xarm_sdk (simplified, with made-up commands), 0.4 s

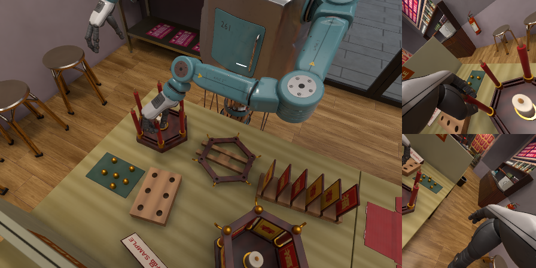R 400 -380 1035, 0 0 -100, 100 0 0, 96, tips 15 -12 123, 24 105 124, 6 106 125. L 506 -13 939, 0 -3 -100, -95 30 0, 10, tips 14 -33 124, 25 -59 126, 5 -57 125. Base. Camera 762 377 1500, -47 -38 -80, -66 75 3
right.set_servo_cartesian([400.0, -380.0, 1035.1, -180.0, 0.0, 90.0])
right.set_gripper_position(850)
right.move_thumb(15.1, -12.0, 123.1)
right.move_index(24.0, 105.4, 124.3)
right.move_middle(6.2, 106.3, 125.3)
left.set_servo_cartesian([505.7, -13.0, 939.4, -179.8, -1.5, -107.5])
left.set_gripper_position(90)
left.move_thumb(13.9, -32.8, 124.2)
left.move_index(25.1, -59.4, 126.4)
left.move_middle(4.9, -56.6, 124.8)
base.move(0.0, 0.0, 0.0)

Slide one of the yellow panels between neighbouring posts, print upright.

right.set_servo_cartesian([400.1, -380.1, 1035.1, -180.0, 0.0, 90.0])
right.move_index(24.1, 105.5, 124.3)
right.move_middle(6.1, 106.3, 125.3)
left.set_servo_cartesian([505.7, -13.1, 972.3, -179.7, -1.5, -107.5])
left.set_gripper_position(263)
left.move_thumb(15.0, -25.2, 124.3)
left.move_index(23.5, -68.8, 125.6)
left.move_middle(5.9, -68.6, 124.9)
